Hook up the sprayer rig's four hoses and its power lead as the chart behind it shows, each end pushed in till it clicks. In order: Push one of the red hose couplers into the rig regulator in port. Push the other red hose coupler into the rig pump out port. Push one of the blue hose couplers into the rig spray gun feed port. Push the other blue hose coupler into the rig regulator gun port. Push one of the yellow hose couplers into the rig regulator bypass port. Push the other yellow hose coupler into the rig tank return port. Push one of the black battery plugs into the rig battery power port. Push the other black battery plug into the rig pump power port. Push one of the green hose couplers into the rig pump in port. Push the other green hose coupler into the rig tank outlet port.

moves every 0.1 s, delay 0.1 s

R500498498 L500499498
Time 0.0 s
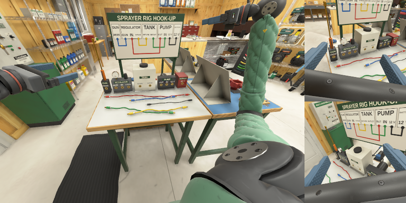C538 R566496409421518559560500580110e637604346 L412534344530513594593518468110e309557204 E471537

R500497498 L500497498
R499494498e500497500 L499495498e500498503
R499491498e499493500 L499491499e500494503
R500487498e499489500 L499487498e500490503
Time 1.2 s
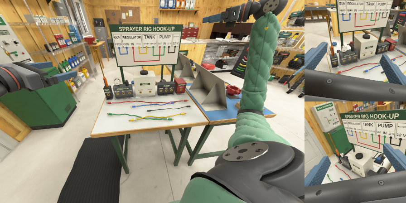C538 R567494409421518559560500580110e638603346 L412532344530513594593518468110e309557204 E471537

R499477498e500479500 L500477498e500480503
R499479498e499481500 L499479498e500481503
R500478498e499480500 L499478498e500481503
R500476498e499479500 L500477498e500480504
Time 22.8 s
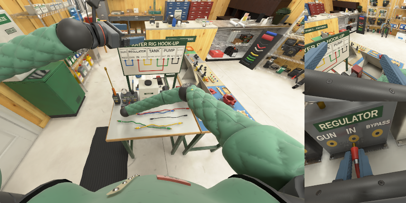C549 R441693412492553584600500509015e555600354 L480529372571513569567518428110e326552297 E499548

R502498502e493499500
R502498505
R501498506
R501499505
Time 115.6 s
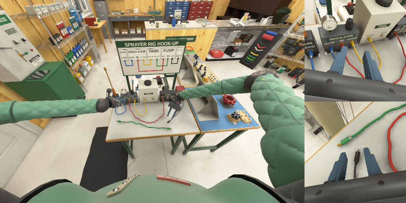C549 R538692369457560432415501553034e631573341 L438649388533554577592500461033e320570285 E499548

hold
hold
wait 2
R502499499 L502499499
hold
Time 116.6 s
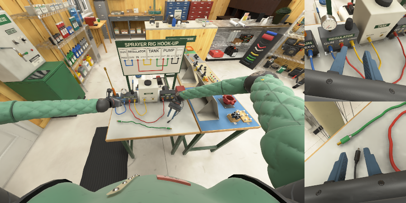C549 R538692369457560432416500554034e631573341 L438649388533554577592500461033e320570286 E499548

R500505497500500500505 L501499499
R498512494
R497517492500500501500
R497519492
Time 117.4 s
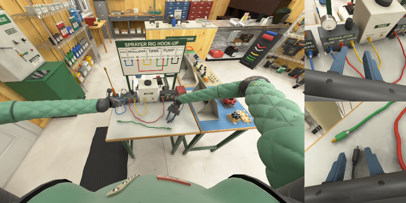C549 R537702366457559432416500554039e628580341 L438649388533554577592500461033e320570286 E499548

R501502499
R501500499
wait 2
R501500499500500500461
hold
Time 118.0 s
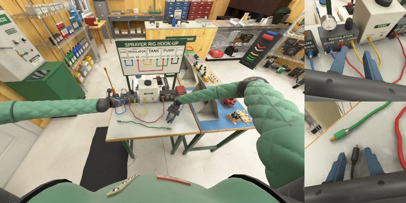C549 R537703366457559432416500554039e627581342 L439649388533554577592500461033e320570286 E499548

hold
hold
hold
hold
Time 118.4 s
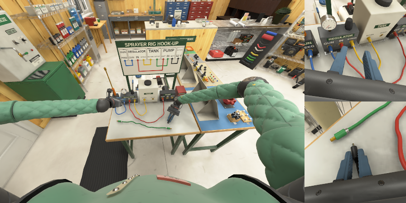C549 R537703366457559432416500554013e627581342 L438649388533554577592500461033e320570286 E499548

hold
R500499498
R501494499
R501486501
R503475504
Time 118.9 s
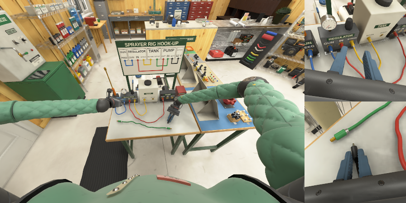C549 R537703366457559432416500554013e628581342 L439649388533554577592500461033e320570286 E499548

R504467505e503483502
R505460507500502500500e505479502
R503454510500504500500e508477500
R502459512500509500500e513483495
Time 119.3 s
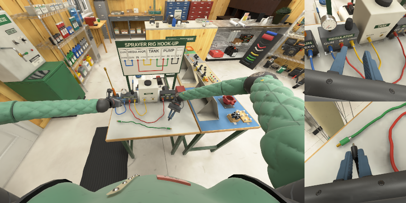C549 R538688369456560433417500555013e634569340 L439649388533554577592500461033e320570286 E499548

R499475511500514501500e513495492
R498490510500518501500e512504491
R497498510499520501500e511506491
R497500510500520500500e510509491
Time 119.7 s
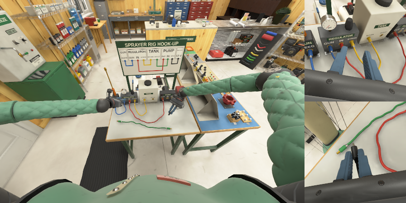C549 R537679374445560442427500569013e640567337 L439649388533554577592500461033e320570286 E499548

R496500510500520500500e510507491
R497500511500520500500
R497501510501519500500
R497501510501520500500
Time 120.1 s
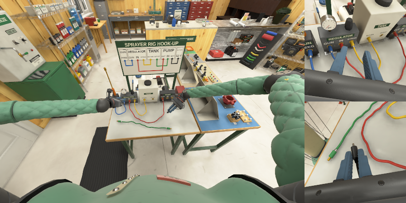C549 R535680378430559459450501587013e645567332 L438649388533554577592500461033e320570286 E499548

R498501510500520500500
R499501511500520500500
R500501512501520500500
R500501510501519501500e505506494
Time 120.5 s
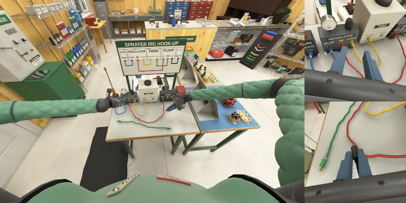C549 R534681384421560484480500598013e652569326 L438649388533554577592500461033e320570286 E499548

R501501511500519501500e504505495
R501500511500520500500e504507494
R502500511500520500500e504507494
R504501510500520500500
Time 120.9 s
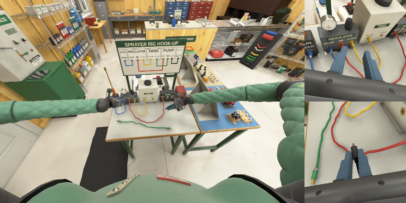C549 R534682389420559506508500600013e656570322 L438649388533554577592500461033e320570286 E499548

R505502511500520500500
R505500511501519500500
R506500511501519500500
R508501511500520500500
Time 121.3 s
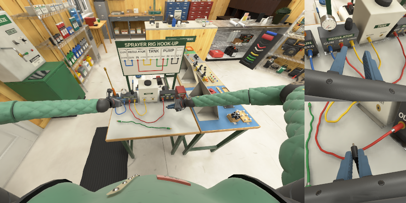C549 R535683394424559526532500595013e658572320 L438649388533554577592500461033e320570286 E499548

R508501511500520500500
R509501511500520500500
R509500511501519500500
R511501511501519500500
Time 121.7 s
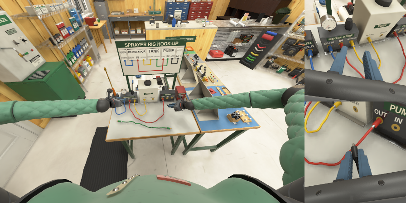C549 R539684399434559546558500582013e659574317 L438649388533554577592500461033e320570286 E499548

R512501510500520500500
R512500510500520500500
R512500510500520499500
R512501510500520500500
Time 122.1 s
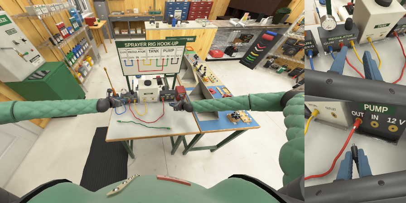C549 R543684404449559563578500563013e659578316 L438649388533554577592500461033e320570286 E499548

R512501510501519500500
R513501509501519500500
R513500509500520499500
R513503511500519500500
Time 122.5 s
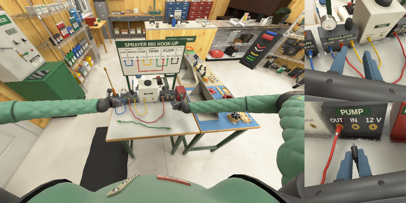C549 R549685409472559575594500535013e657583317 L438649388533554577592500461033e320570286 E499548

R511505515500518500500
R509509520500515500500
R505512524500510499500
R502514524
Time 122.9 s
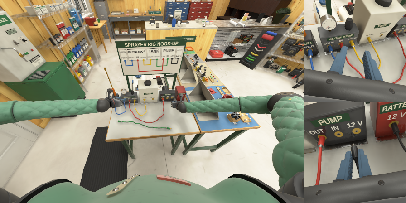C549 R553689416490560580599500512013e651588321 L438649388533554577592500461033e320570286 E499548

R500511520501502500500
R499506512
hold
hold
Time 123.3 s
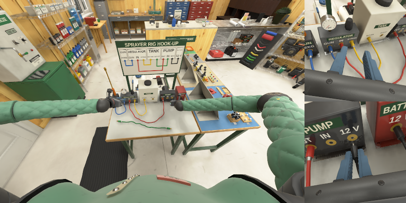C549 R553693423493559580600500509013e647591323 L438649388533554577592500461033e320570286 E499548

hold
R501499499
R501499501
R500499504
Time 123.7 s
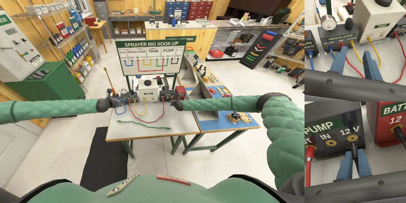C549 R553693424493559580600500509013e647591323 L438649388533554577592500461033e320570286 E499548

R499499505
R499499505
R500499505
R501498504
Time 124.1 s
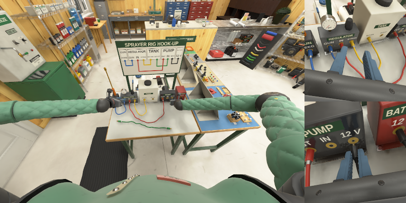C549 R553693426493559580600500509013e646591324 L438649388533554577592500461033e320570286 E499548

R501498503
R501498503
R500499504
hold
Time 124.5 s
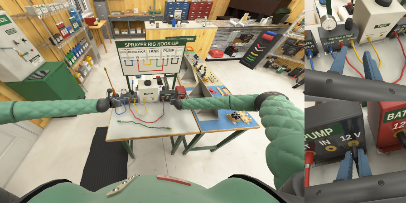C549 R553693428493559580600500509013e645591325 L438649388533554577592500461033e320570286 E499548

hold
hold
R500499503
R500499504
R500498506501499500500
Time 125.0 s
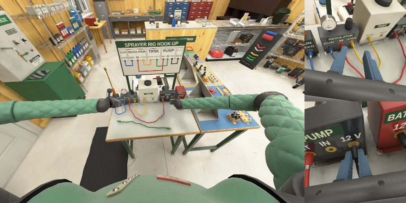C549 R552693428493559580600500509013e645591326 L438649388533554577592500461033e320570287 E499548

R500498507
R500498508
R500498509
R500498508
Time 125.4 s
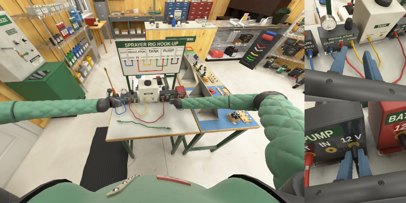C549 R552693430492559580600500510013e644591327 L438649389533554577592500461033e320570287 E499548

hold
hold
hold
R500498503
R501498500
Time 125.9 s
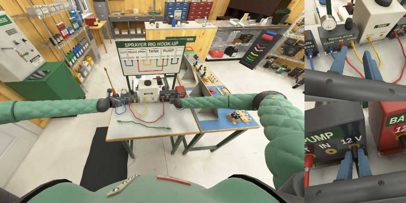C549 R552693430492560580600500510013e644591327 L438649389533554577592500461033e320570287 E499548

R501498498
hold
R500498497
hold
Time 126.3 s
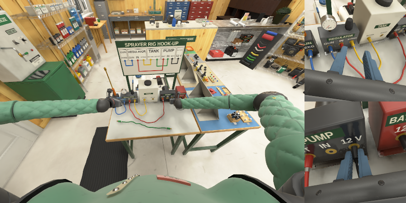C549 R552693429492559581600500510013e645591325 L438649388533554577592500461033e320570286 E499548

hold
hold
R500498498500500500521 L509501496500503500500
L518504492500507500500
R501498499 L527507489500510500500
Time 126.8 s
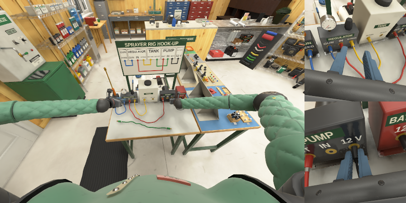C549 R552693429492559581600500510013e645591325 L439649388534554577591500459033e320570286 E499548

R501497499 L533508487500513500500
R502492496 L540510484500516500500
R502484491 L545512482500518500500
R505474485 L549514480499519500500
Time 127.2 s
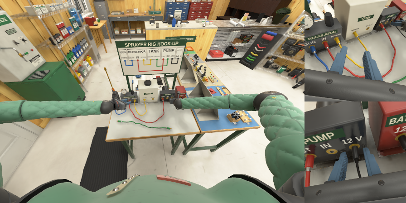C549 R552692429492559581600500510034e645591325 L452653383547554570583500444033e323572292 E499548

R507467482501500500500e514483494 L548513480499519501500
R514462480502501501500e519479490 L547513480500519501500
R519458480502501501500e523478485 L547513479500520500500
R526457483503502500500 L546513479500520500500
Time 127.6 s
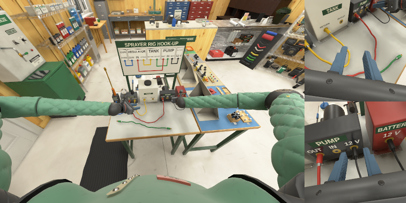C549 R555680422493558581600500509034e653583321 L472660375564555554564500423033e332574304 E499548

R529456488503502500500 L546513479500519500500
R528455491503502500500 L546514479499519501500
R523451493503502500500 L545513480499519501500
R519449493503502500500 L545513480500520500500
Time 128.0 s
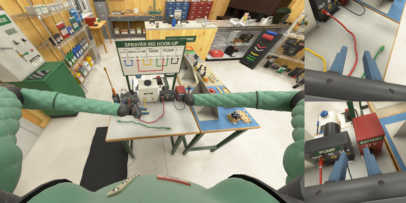C549 R567659416495554584600500506034e667571308 L494666366577556531537500407033e348572324 E499548

R516447494e515476485 L544514479500520500500
R515446494502501500500e513475486 L544513478500519500500
R513448495502501500500e511476488 L542513479500519501500
R511452495 L541519479500518501500
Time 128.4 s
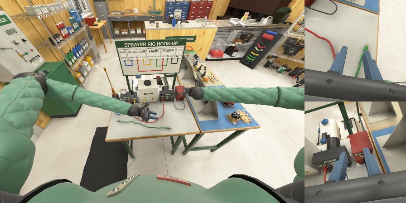C549 R574638414496551586600500504034e674561299 L512673358583556509510500401033e367570338 E499548

R509456495501501500500 L540524481500517501500
R507464496501501500500 L532529484500513500500
R503473497 L523530489500509500500
R501483498 L513529493
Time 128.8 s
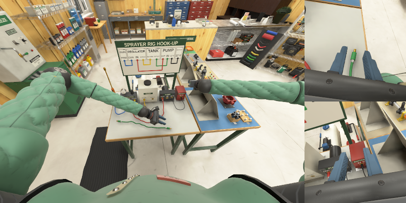C549 R578621413497550586600500503034e677555294 L527684351582556490488500401033e384576347 E499548

L506521497500502500500
L501512498
hold
R499498499 L500499498
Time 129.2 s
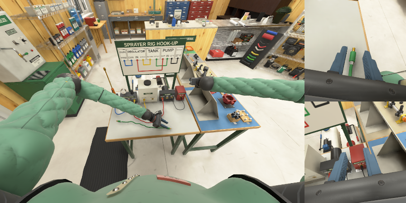C549 R578619412497550586600500503034e677554293 L530691350582556487485500401033e388581347 E499548

hold
hold
hold
L497499499
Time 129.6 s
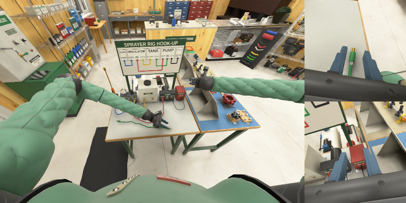C549 R578619413497550587600500503034e678554293 L531691350582556487485500401033e388581347 E499548

R497498498 L496498499
hold
R497498498
hold
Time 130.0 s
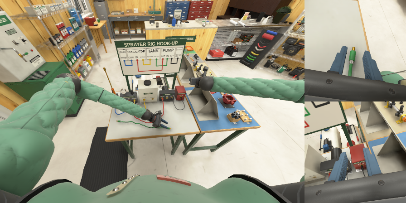C549 R578619412497550587600500503034e677554294 L530691350582556488485500401033e387580347 E499548

hold
L502506499
L504513498
L505518498
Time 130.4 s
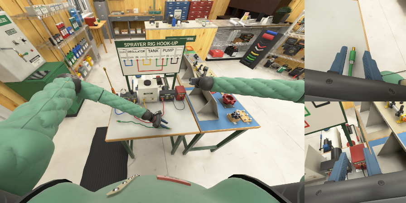C549 R578619412497550587600500503034e677554294 L531693350582556487485500401033e389583347 E499548

L505518499
L505517498500499500500
L504513499
L502508498
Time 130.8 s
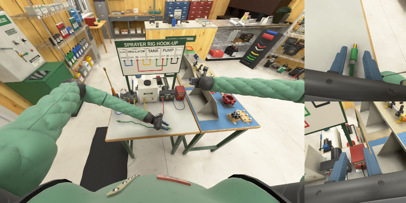C549 R578619412497550586600500503034e677554294 L533700350582556488485500401033e391589346 E499548

L500505499
hold
hold
hold
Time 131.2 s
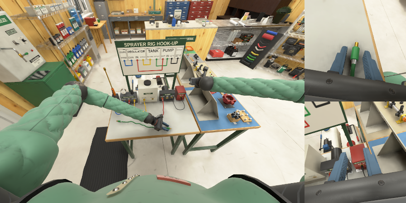C549 R578619412497550587600500503034e677554294 L534703350582556488486500401033e391592345 E499548

L499500499500500500467
hold
hold
hold
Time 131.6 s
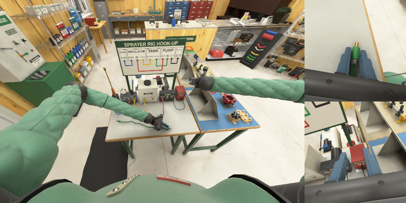C549 R578619413497550587600500503034e677554294 L534703350582556488486500401015e391592345 E499548

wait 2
L499498498
L499491498
L499481499
L499471501500498500500
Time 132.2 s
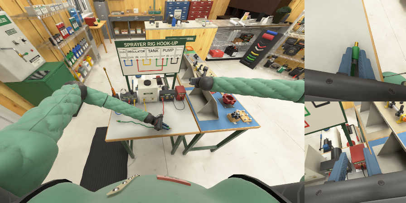C549 R578619412497550586600500503034e677554294 L534701349582556488486500401014e391591345 E499548

L500466503500496500500
L502469510501491500500
L503476517501486500500
L503486521500483500500
